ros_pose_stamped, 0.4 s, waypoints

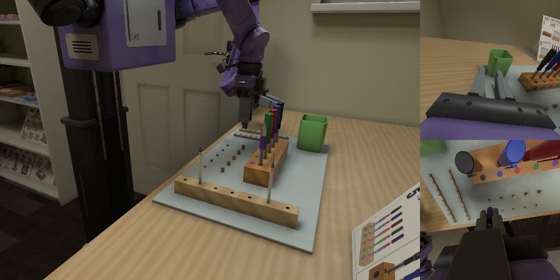R 438 18 110, 0 0 -100, -4 -100 0, 15. L 498 208 109, 93 -31 -20, -32 -95 0, 24. Base. Camera 630 -701 333, -36 86 -37, 92 39 2
right_pose: {position: {x: 0.4381, y: 0.0181, z: 0.1103}, orientation: {x: -1.000, y: 0.021, z: -0.001, w: 0.002}}
right_gripper: {position: 0.0150}
left_pose: {position: {x: 0.4978, y: 0.2079, z: 0.1091}, orientation: {x: 0.765, y: -0.126, z: 0.623, w: 0.101}}
left_gripper: {position: 0.0237}
base: {forward: 0.0000, left: 0.0000, turn_left: 0.000}

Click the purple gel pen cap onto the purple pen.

right_pose: {position: {x: 0.4582, y: -0.0518, z: 0.1813}, orientation: {x: -1.000, y: 0.020, z: 0.001, w: -0.001}}
right_gripper: {position: 0.0000}
left_pose: {position: {x: 0.4979, y: 0.2077, z: 0.1091}, orientation: {x: 0.766, y: -0.126, z: 0.623, w: 0.100}}
